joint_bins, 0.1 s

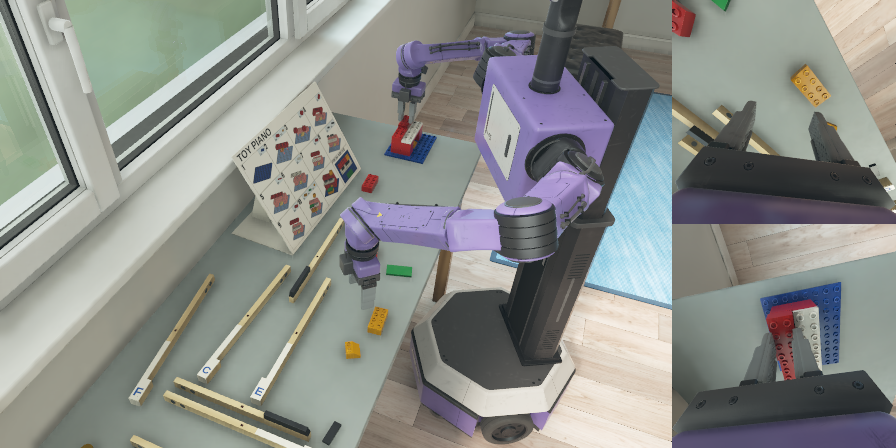R joints 106 129 69 137 -67 -111 -16, 253 -462 813, 0 0 -100, -88 48 0, 24. L joints 120 51 45 107 -56 -77 80, 486 261 811, 0 0 -100, -22 97 0, 70. Torso joints 659. Base. Camera 607 1105 1763, -6 -75 -66, -100 9 -1

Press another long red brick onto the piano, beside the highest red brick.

128 128 128 129 128 128 128 1 128 128 128 128 128 128 128 191 128 128 128 128
